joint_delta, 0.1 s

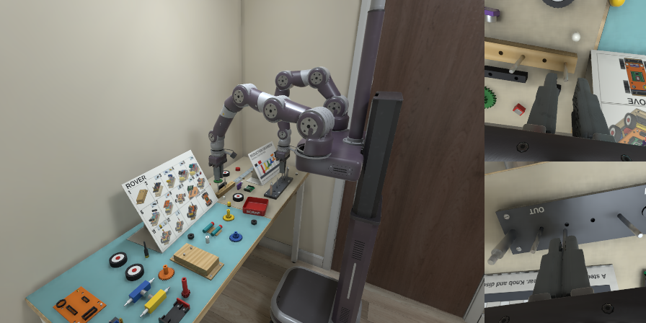R joints -1 36 48 106 0 -9 1, 309 -183 92, 0 0 -100, -1 100 0, 5. L joints -9 77 -14 82 0 34 9, 551 108 121, 0 0 -100, 1 100 0, 20. Torso joints 853. Base. Camera -136 1054 684, 46 -80 -38, -87 -49 -1

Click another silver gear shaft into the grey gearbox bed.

R500513504490499492501496 L500499500501500500500500 B500500500
